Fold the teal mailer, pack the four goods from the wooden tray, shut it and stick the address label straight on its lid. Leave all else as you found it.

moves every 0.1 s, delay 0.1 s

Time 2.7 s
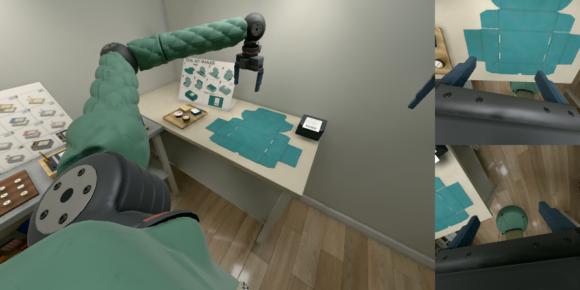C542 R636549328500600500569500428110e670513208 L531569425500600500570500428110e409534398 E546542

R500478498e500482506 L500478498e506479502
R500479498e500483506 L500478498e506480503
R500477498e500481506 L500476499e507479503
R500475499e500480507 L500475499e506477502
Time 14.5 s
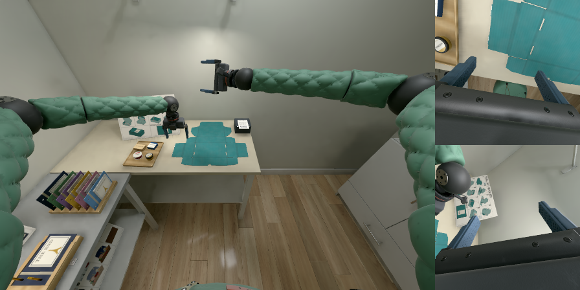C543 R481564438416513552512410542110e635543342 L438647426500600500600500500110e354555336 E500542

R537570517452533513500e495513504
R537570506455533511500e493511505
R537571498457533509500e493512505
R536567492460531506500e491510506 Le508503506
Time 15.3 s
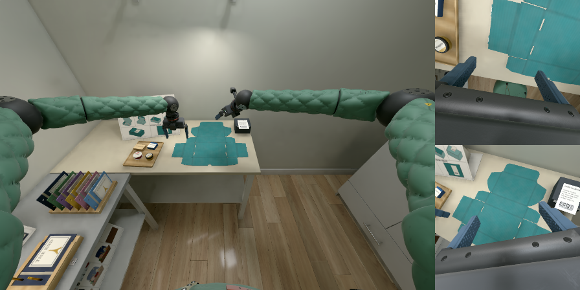C543 R511621443465575556585501553110e634553343 L438647426500600500600500500110e354555336 E500542

R528535485476518493500
R525530484478516493500e482506511
R522524483480514494500
R519518483483512494500
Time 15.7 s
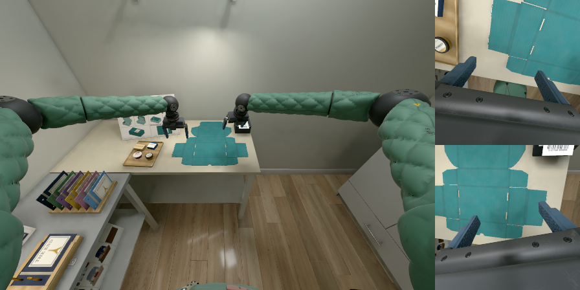C543 R523638437485594532597507525110e630554345 L438647426500600500600500500110e354555336 E500542

R517515483484510494500e485506509 Le508506506
R513511485486508495500e484504509
R510508486489507496500e486505508 Le508507506
R508505489492506497500
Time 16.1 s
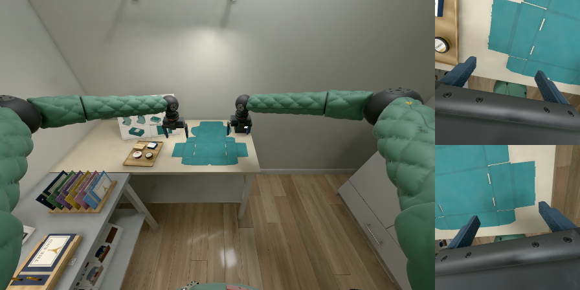C543 R530645430496599511600503508110e627554347 L438647426500600500600500500110e354555336 E500542

R507505490493505498500
R505501494495503499500
hold
hold
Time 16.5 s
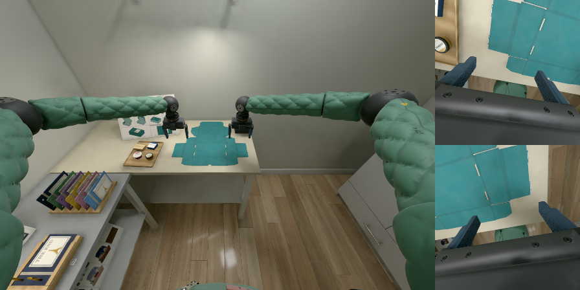C543 R532647427499600501600501501110e626555347 L438647426500600500600500500110e354556336 E500542

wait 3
R500497498
R500497497
hold
hold
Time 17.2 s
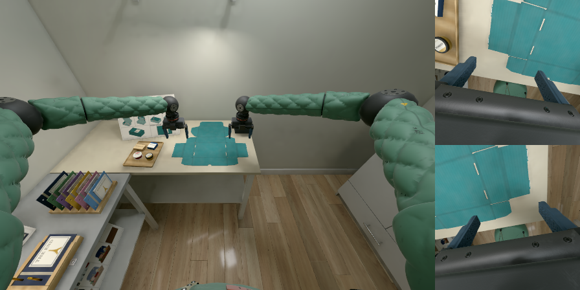C543 R532647426500600500600500501110e626555347 L438647426500600500600500500110e354556336 E500542

hold
R504509515500500500460 L499508515500500500460
R506519532500500500460e474519513 L498519531500500500460
R508527542500500500460e464523518 L497527542500500500460
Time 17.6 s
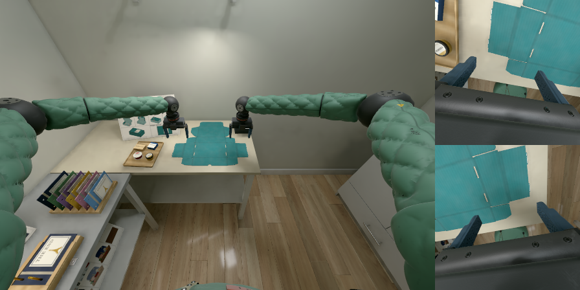C542 R533650431500600500600500501093e625556349 L437649431500600500600500500102e356557337 E500542

R508528545500500499460 L496528545500500500460
R508528544500500500460 L496527545501500500460
R508528543501500500460 L496529542501500501460e548528524
R508530540502500500470 L496531539501500501469e552530523
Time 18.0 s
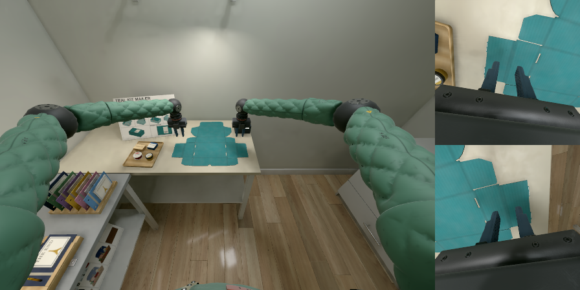C543 R537663449500600498600500500020e613565353 L435663449500600499600500500020e369566344 E500542

R507534533 L497533534e554534521
R506536523 L497537523e550536517
R503536513 L499535513e542534511
R501529505 L499528505e533529506
